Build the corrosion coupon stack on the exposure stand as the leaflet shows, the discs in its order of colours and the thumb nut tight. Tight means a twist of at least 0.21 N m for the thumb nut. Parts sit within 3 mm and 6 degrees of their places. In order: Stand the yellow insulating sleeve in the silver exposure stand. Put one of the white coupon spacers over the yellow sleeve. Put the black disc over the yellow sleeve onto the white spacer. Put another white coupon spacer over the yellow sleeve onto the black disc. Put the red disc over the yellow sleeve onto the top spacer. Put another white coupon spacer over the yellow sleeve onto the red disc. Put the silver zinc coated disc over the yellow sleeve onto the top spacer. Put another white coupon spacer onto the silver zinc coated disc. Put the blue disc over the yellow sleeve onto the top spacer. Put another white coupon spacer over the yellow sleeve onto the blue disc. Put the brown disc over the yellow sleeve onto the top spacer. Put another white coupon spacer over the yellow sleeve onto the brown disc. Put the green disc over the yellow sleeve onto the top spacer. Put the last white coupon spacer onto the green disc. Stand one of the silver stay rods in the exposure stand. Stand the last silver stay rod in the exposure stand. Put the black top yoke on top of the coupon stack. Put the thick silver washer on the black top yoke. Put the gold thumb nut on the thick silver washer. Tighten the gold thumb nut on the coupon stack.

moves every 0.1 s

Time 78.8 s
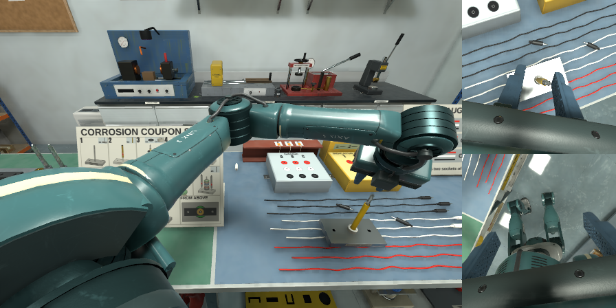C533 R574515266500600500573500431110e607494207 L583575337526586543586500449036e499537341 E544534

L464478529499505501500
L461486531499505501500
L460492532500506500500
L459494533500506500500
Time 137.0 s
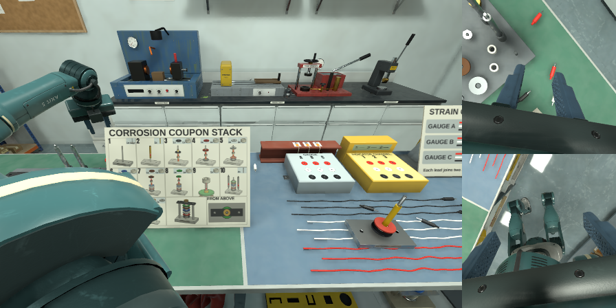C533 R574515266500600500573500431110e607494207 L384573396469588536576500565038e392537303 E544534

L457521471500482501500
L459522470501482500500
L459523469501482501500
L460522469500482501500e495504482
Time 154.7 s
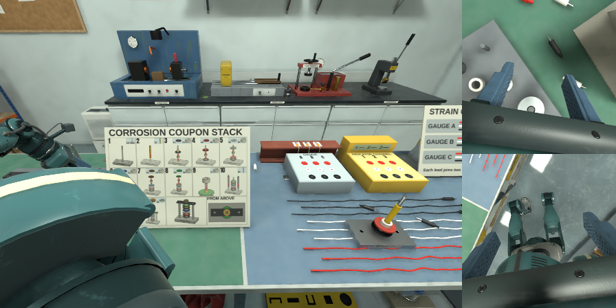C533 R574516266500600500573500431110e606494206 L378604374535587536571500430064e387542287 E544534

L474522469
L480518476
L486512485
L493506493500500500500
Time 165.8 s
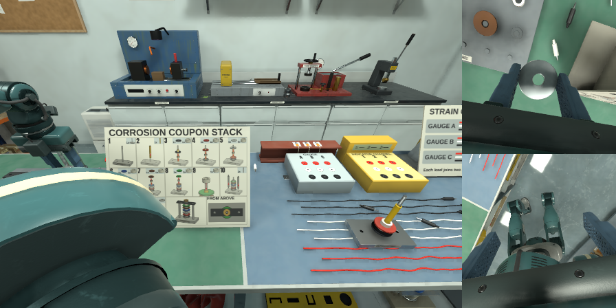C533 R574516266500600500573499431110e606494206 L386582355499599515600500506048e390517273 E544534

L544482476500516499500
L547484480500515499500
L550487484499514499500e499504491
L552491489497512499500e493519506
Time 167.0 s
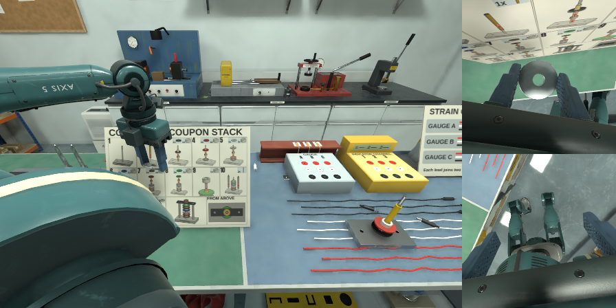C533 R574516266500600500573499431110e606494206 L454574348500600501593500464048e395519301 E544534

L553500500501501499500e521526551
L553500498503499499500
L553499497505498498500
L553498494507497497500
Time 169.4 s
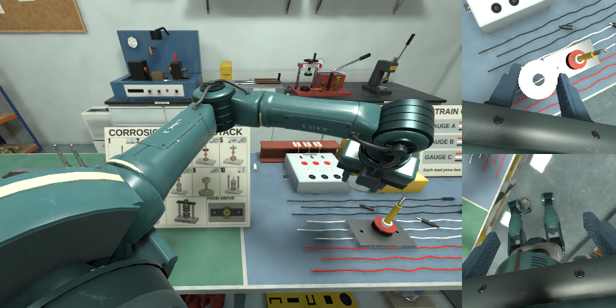C533 R574516266500600500573499431110e606494206 L580574334531586540579500439048e495533342 E544534

L553510497499514500500
L551512498499510500500
L546513499499507499500
L535511499
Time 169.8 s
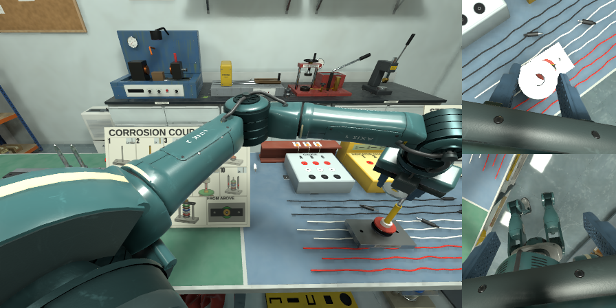C533 R574516266500600500573499431110e606494206 L602579333536587535569501427048e510536334 E544534

L522509500
L511505500
hold
hold
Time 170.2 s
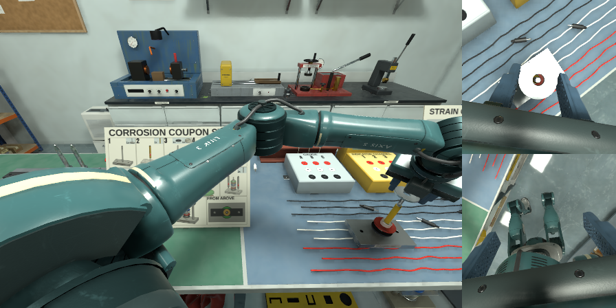C533 R574516266500600500573499431110e606494206 L608581333537586534568500427048e515538330 E544534

hold
L500508500
L500517499
L500522499
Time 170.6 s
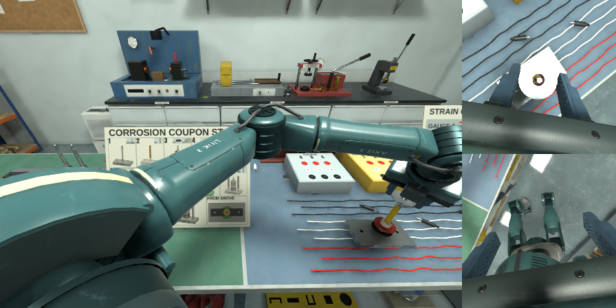C533 R574516266500600500573500431110e606494206 L608586333537586534568500427048e515540330 E544534

L500522499
L499521500
L499520500
L500526500
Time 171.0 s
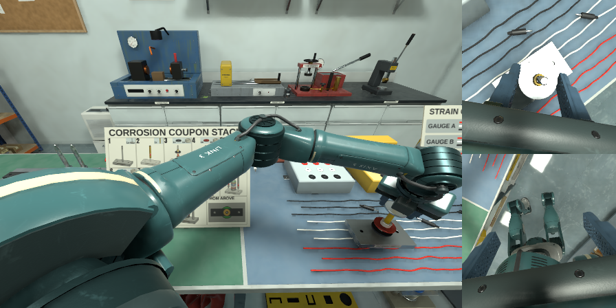C533 R574516266500600500573500431110e606494206 L608596333537586534568500427048e515544330 E544534

L500533500
L500529499
L500519500500500500515
L499509500
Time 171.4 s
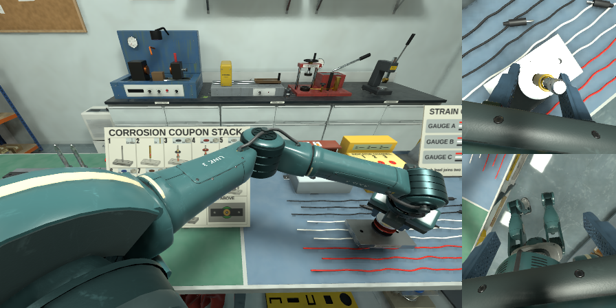C533 R574516266500600500573500431110e606494206 L608607333537587534568500427054e515550329 E544534

L500503500
hold
hold
hold
L500491500
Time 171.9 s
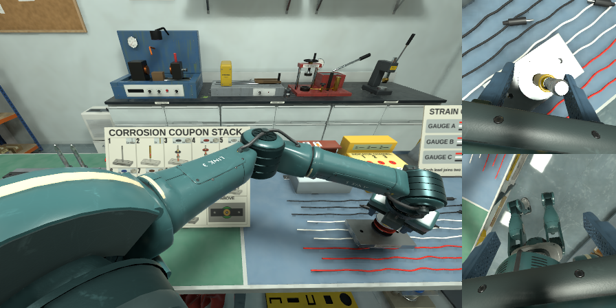C533 R574516266500600500573500431110e606494206 L608607333537587534568500427063e515551329 E544534

L500479500
L500466500
L499456501
L496452505500499501500
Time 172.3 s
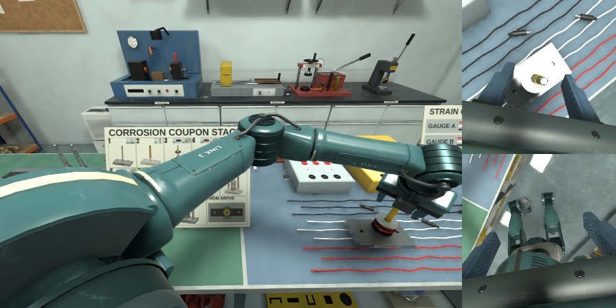C533 R574516266500600500573500431110e606494206 L608590333537587534568500427063e514544330 E544534

L491455511499497502500
L482466522497493503500
L473478532496490504500
L467489538495487505500
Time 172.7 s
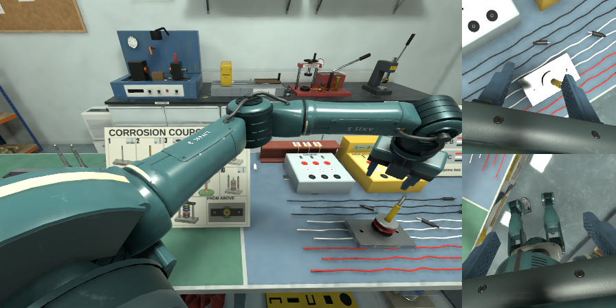C533 R574516266500600500573500431110e606494206 L599577344529590534576500435063e510536334 E544534

L465495541494486505500
L464497542494486504500
L464497542494487504500
L462497541494487504500
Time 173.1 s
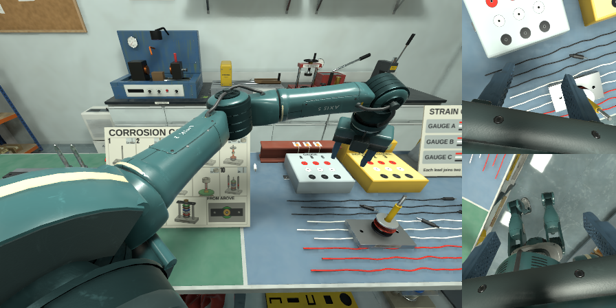C533 R574516266500600500573500431110e607494206 L582576362516594529588500452063e500535340 E544534

L462498539495489503500
L461498538496491502500
L459498537497492502475
L458498536497494502500
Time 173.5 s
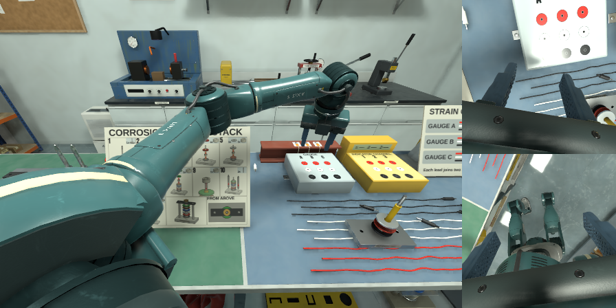C533 R574516266500600500573500431110e606494206 L564575379510596525594500465053e489535345 E544534

L457498534498496501500
L456498532
L455499530
L454500528501502500500
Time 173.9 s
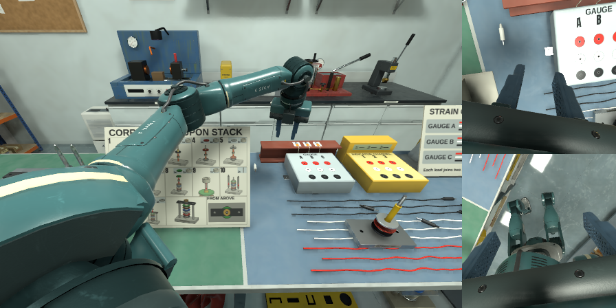C533 R574516266500600500573500431110e607494206 L544574393509597524594500467038e474535349 E544534

L453500527502504499500
L452500527503504499500
L452500526503505499500e459500498
L451500523503506499500
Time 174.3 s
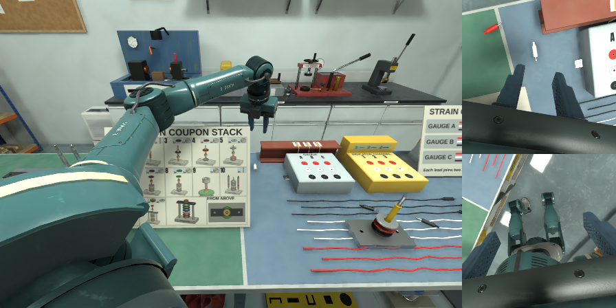C533 R574516266500600500573500431110e606494206 L523574404513595528592500460038e456537349 E544534

L450500521503507499500
L450500519503508498500
L449501516503508498500
L448501513502509499500
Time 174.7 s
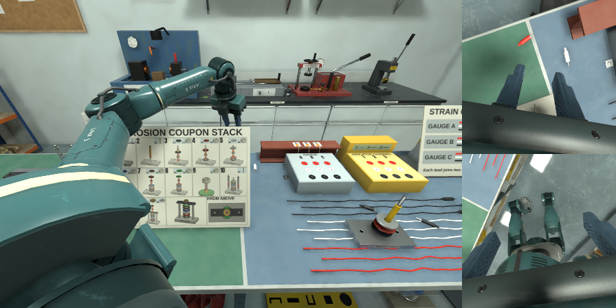C533 R574516266500600500573500431110e607494206 L500575412518593531586500449038e438538345 E544534

L448500511502510498500
L447500508502511498500
L447500504502512498500
L448500501502513498500
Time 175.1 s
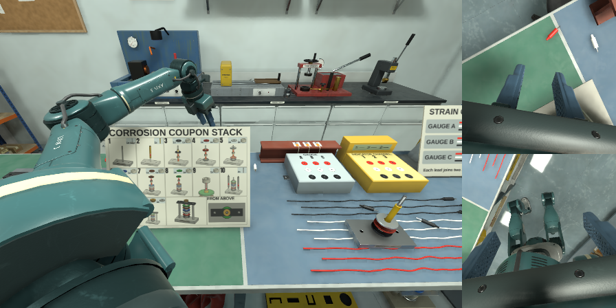C533 R574516266500600500573500431110e607494206 L476574415527592530576500435038e423540338 E544534

L447500499502513498500
L447501497502514498500
L447501494502515497500
L448500492502515497500
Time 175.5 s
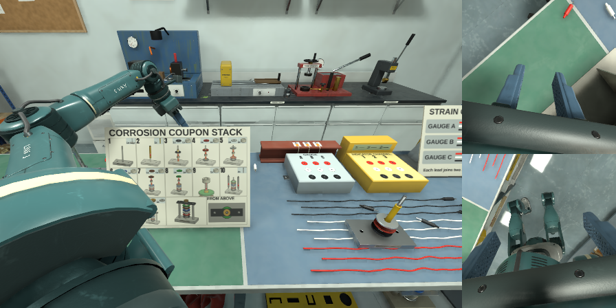C533 R574516266500600500573500431110e607494206 L452575413536589527560500420038e411540329 E544534

L448500492501515498500
L447502491501513498500
L448505489501511498500
L448509488501507498500e489502489
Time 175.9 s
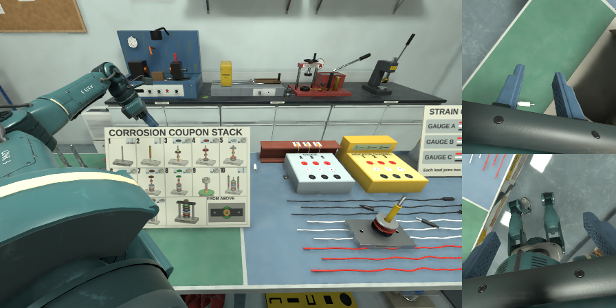C533 R574516266500600500573500431110e607494206 L429576408543588521544500410038e405540323 E544534

L449513487501503498500e489503488
L451517485500499499500e487503485
L453520483500494499500e485502481
Re501500500 L455524482500489500500e484504476
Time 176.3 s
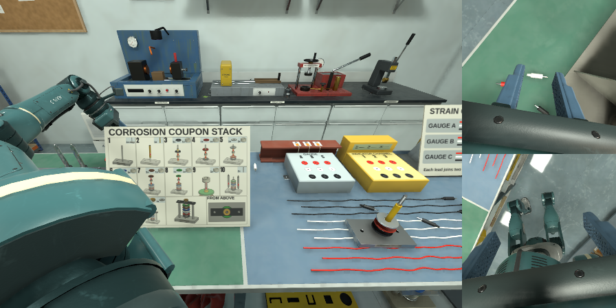C533 R574515266500600500573500431110e606493206 L407584401544587524549500413038e400541316 E544534

L456527481500486500500
L459530481500484500500
L458531480500483501500
L459530480500484501500
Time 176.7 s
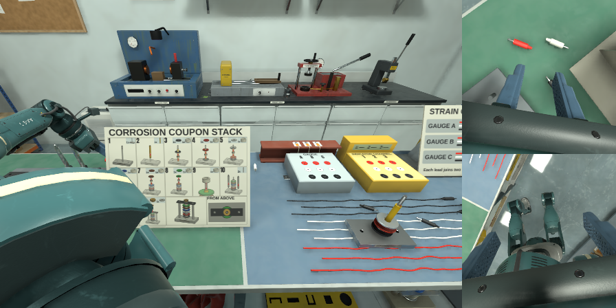C533 R574515266500600500573500431110e607494206 L389598392537587534569500427038e393543304 E544534

L459528479500486500500e492509481
L459525479500489500500e495513484
L461522480500493500500
L470516484500497500500
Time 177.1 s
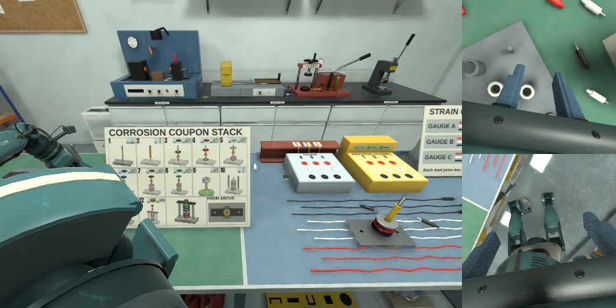C533 R574516266500600500573500431110e607494206 L371609383532586539578499438038e391548298 E544534

L481510489
L491505495
L497501499
hold
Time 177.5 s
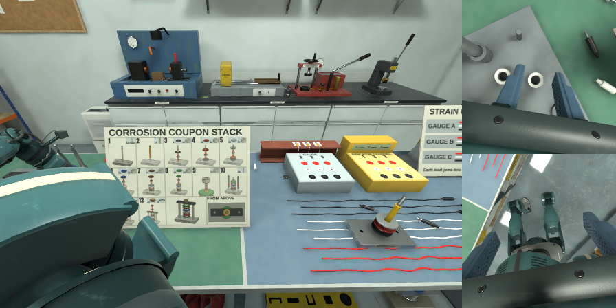C533 R574516266500600500573500431110e607494206 L368611381532586539578500438038e391549298 E544534

hold
L500509499
L500517499
L499520500
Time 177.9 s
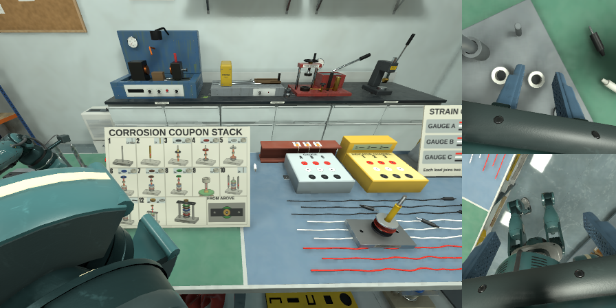C533 R574516266500600500573500431110e607494206 L368616381532586539578500438038e391551298 E544534

L500518500
L500510500
L500503500
hold
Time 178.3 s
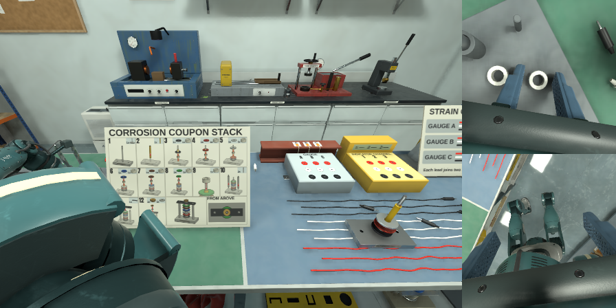C533 R574516266500600500573500431110e607494206 L368619381531586539578500438038e392553300 E544534

L500500500500500500476
hold
hold
hold
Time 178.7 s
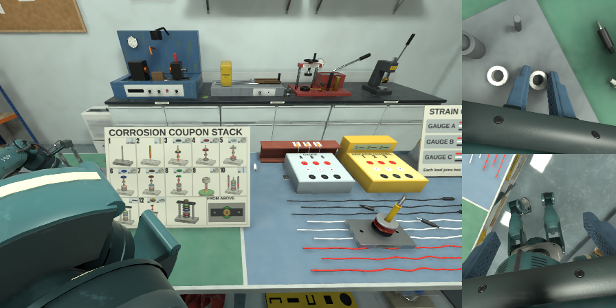C533 R574516266500600500573500431110e607494206 L368619381531586539578500438023e392553300 E544534

hold
hold
L500491500
L500481500
L503469501500501500500
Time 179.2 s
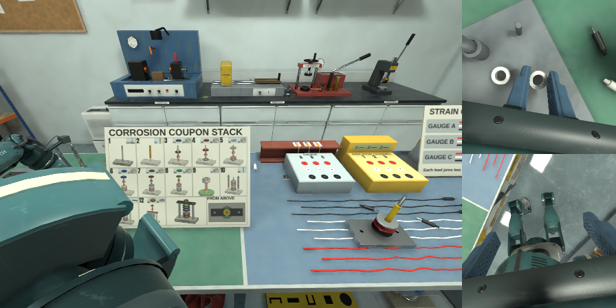C533 R574516266500600500573500431110e607494206 L368614381531587539578500438023e391551299 E544534

L507461504500503500500
L516458509500507500500
L526459515501511499500
L536465518500513499500
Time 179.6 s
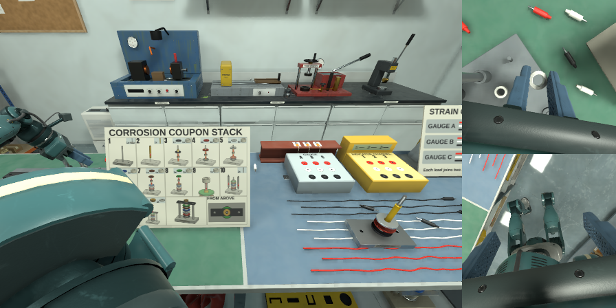C533 R574516266500600500573499431110e607494207 L376595386536586535570500429023e391543299 E544534

L542472520500514500500e506493517
L544477521500515500500e510497521
L545480521499515500500e513496525
L546482521499515501500e514498526
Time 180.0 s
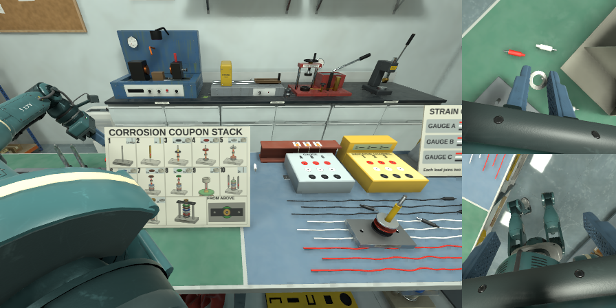C533 R574515266500600500573499431110e607494206 L396585395542587525552500414023e395540308 E544534

L546482520500515501500
L547482519500513500500
L547483516500510500500
L549484513500508501500
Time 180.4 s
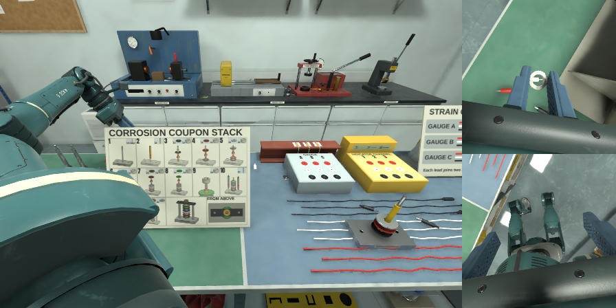C533 R574516266500600500573499431110e607494206 L417577403545587517535500406023e402540319 E544534

L550485511500505501500
L551486508
L551487506500500500500
L551489503500497500500
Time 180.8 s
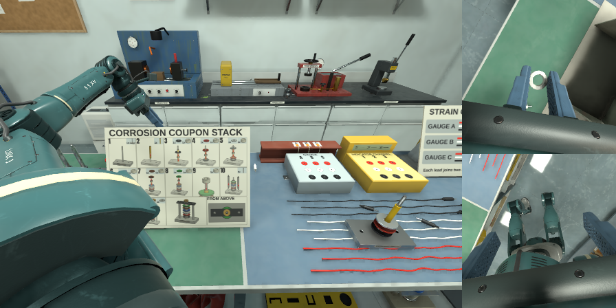C533 R574516266500600500573499431110e607494206 L440571406545588516533500406023e406540324 E544534

L552490500500495500500
L552491498500493500500
L552491497500491500500
L552491496500491500500
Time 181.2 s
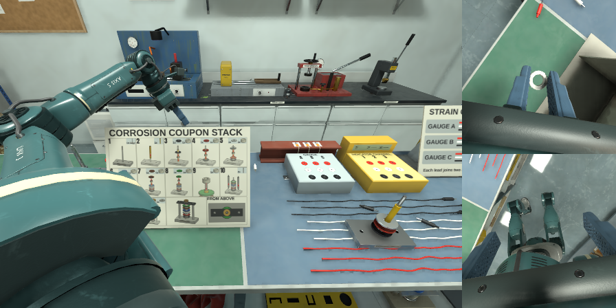C533 R574516266500600500573499431110e607494206 L463567406542588521544500410023e410540328 E544534

L552491496500491500500
L552492496500491500500
L552493495500491500500
L552493494500492500500
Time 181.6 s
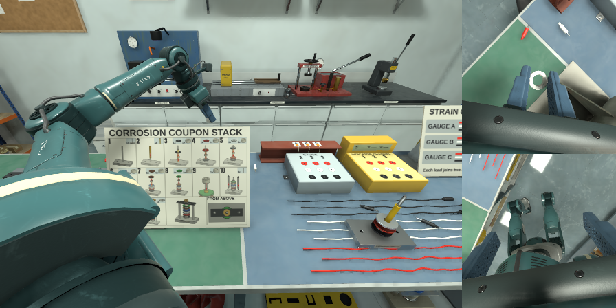C533 R574516266500600500573499431110e607494206 L486564404539588526556500417023e418540334 E544534

L552494492500493500500
L551495489500493500500e527497515
L551496487501493500500e528495514
L551497486501494500500
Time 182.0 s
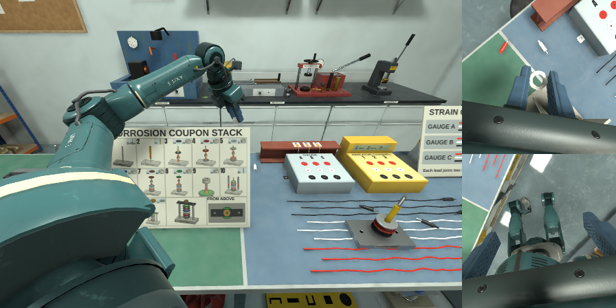C533 R574516266500600500573499431110e607494206 L509561399536588530564500423023e430539342 E544534

L550499484500495500500
L549501481500495499500
L549502479501496499500
L548503477501497500500
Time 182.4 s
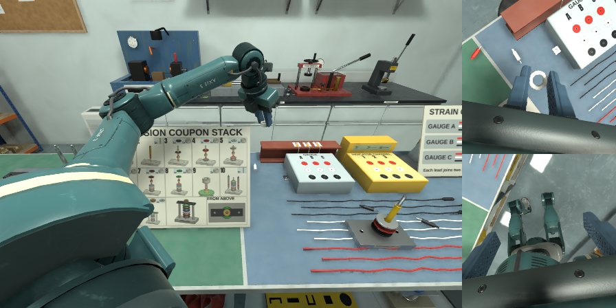C533 R574516266500600500573499431110e607494206 L532562390534588533569500428023e444539347 E544534

L547504475500498500500
L545505473500499499500e533495504
L544506472e534497503
L543507470e534499501
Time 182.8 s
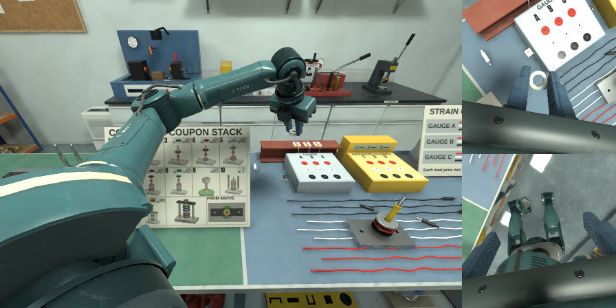C533 R574516266500600500573499431110e607494206 L552564378534588533570500429023e460538349 E544534

L542510468501500499500e535500500
Re500500499 L541510468
L541509467500501499500e538500495
Re499503501 L540511466500502500500e537500493
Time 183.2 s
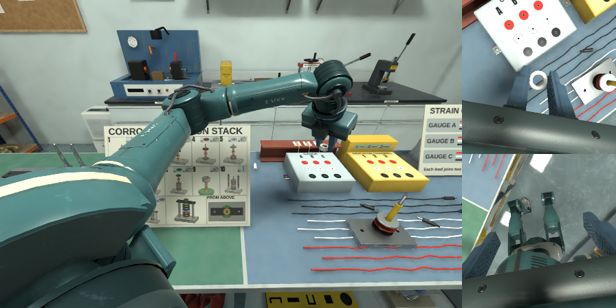C533 R574515266500600500573500431110e606493206 L570567364535587534570500428023e476537348 E544534

L540508467501502499500
L540510466
L541512466
L541511467500501499500
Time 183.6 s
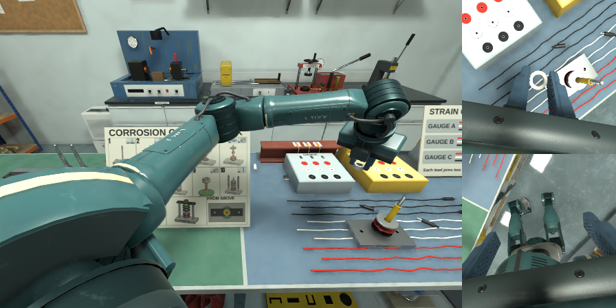C533 R574516266500600500573499431110e607494206 L589573349536587534569500427023e494539343 E544534

L540511467501502499500
L538512468
L535512471
L526510478
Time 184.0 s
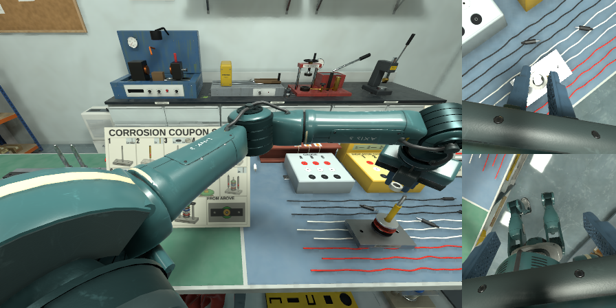C533 R574516266500600500573499431110e606494207 L605578335536587534567500426023e510541334 E544534

L517507486
L508503493
hold
hold
L500500500
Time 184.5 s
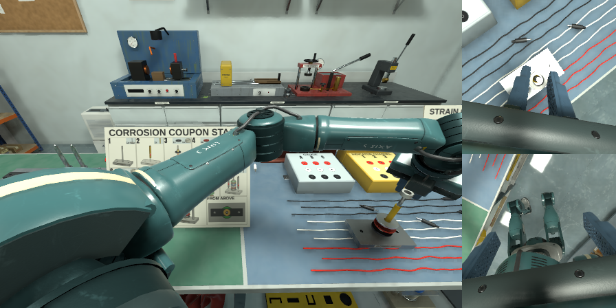C533 R574516266500600500573500431110e607494206 L608580333537587534568500426023e515541330 E544534

L501501500
L501508500
L501516500
L501520500
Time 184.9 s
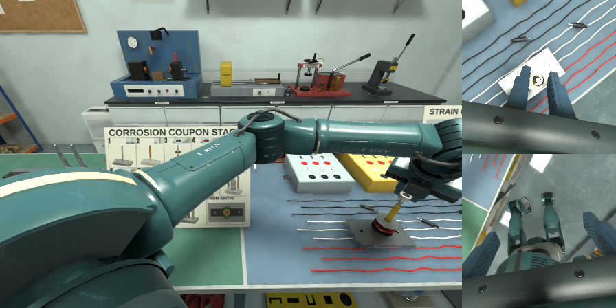C533 R574516266500600500573500431110e607494206 L609583333537587534568500426023e515543330 E544534

L501521500
L500520500
L499520500
L500525500
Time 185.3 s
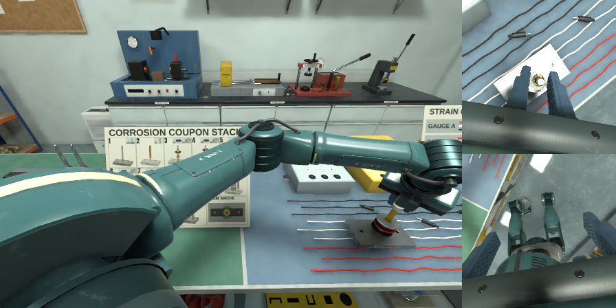C533 R574516266500600500573500431110e607494206 L609592333537587534567500426023e515548330 E544534

L500530500
L500526499
L500518500500500500515
L500509500500500500513
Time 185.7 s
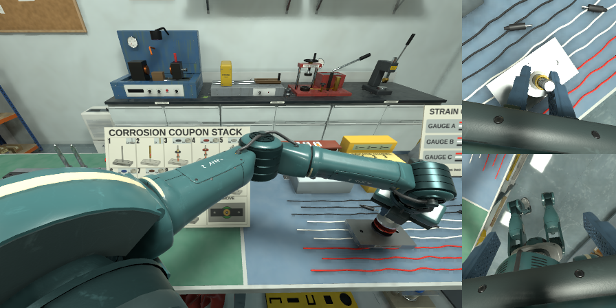C533 R574516266500600500573500431110e607494206 L609603333537587534568500426027e515553329 E544534

hold
hold
hold
hold
L500492500
